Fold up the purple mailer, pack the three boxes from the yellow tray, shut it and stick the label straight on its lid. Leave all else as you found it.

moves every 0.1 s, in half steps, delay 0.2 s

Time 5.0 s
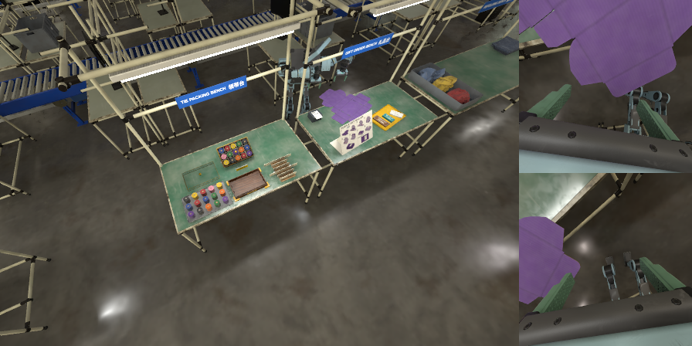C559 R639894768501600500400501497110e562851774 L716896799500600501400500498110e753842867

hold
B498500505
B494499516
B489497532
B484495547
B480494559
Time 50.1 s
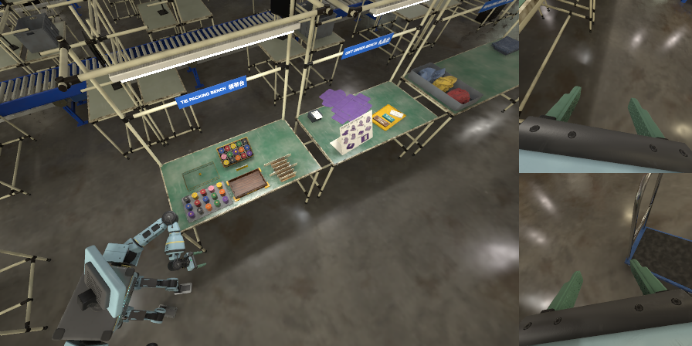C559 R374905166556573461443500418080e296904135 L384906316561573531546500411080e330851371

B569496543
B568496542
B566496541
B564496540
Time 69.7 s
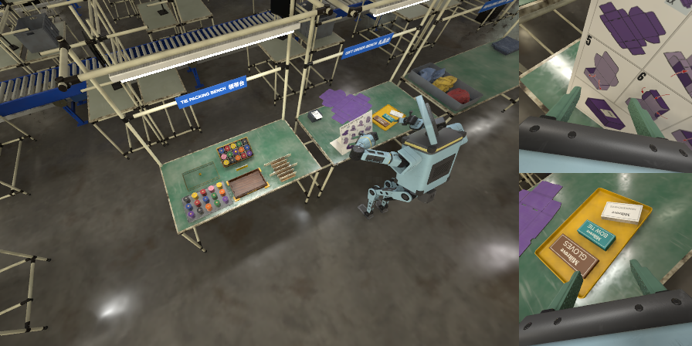C559 R841905645506573568600500491080e904904597 L705906580443573537555500584080e683851506

B505500501
B505500500
B505499500
B505499500
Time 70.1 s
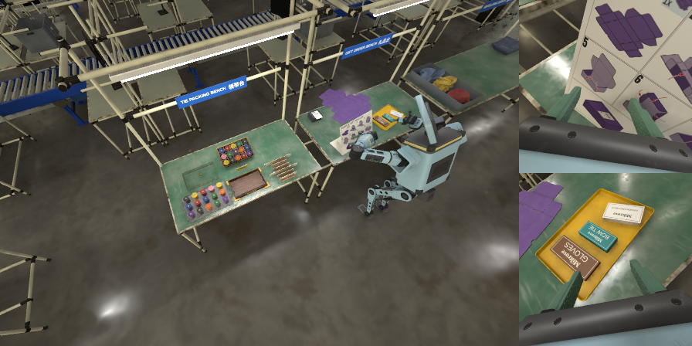C559 R840905647506573568600500492080e903904599 L705906581443573537555500584080e683851508

B505499500
B505499500
B505499500
B505500500
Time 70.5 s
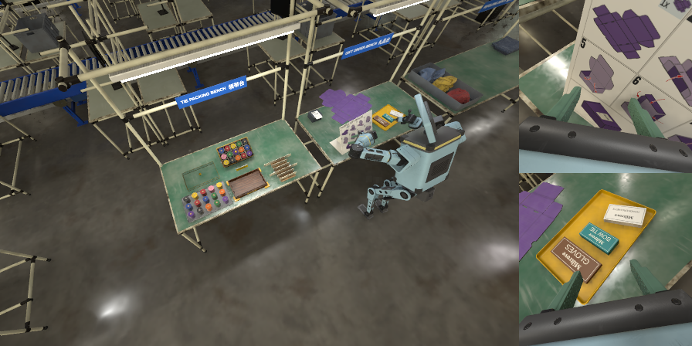C559 R840905649506573568600500491080e903904601 L704906583443573537555500584080e682851510

B506500500
B506499501
B506499501
B505499500
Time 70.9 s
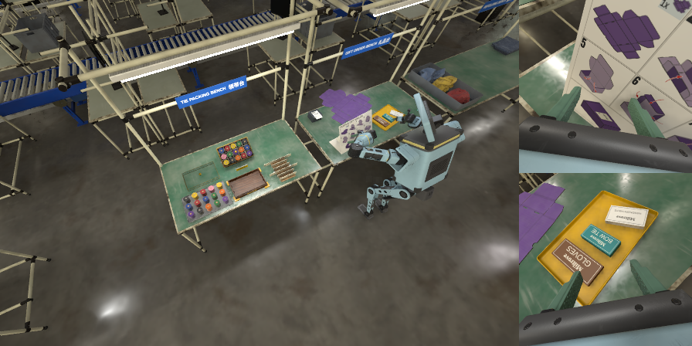C559 R839905651506573568600500492080e902904603 L703906586443573538555500584080e681851512

B505499500
B505499500
B505500500
B505500500
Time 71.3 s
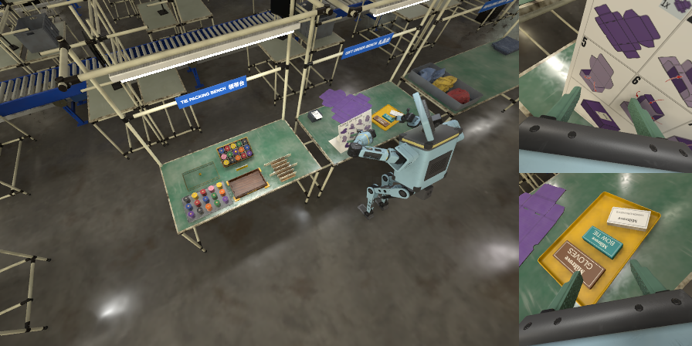C559 R838905654506573568600500492080e901904606 L703906588443573538555500584080e681851514

B505499501
B505499501
B505500500
B504500500
